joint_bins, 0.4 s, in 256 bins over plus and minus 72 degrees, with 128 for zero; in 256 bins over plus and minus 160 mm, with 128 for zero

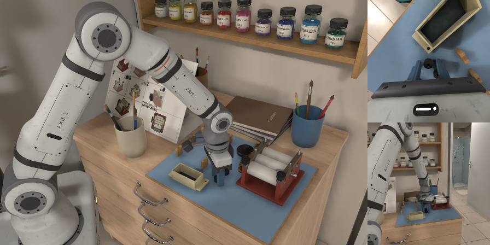R joints -6 31 113 0 35 6, 544 48 26, 1 1 -100, 1 100 1, 37. Torso joints 356. Camera 295 -613 722, 19 80 -57, 96 -27 -7

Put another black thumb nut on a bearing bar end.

128 128 128 128 128 128 0 128
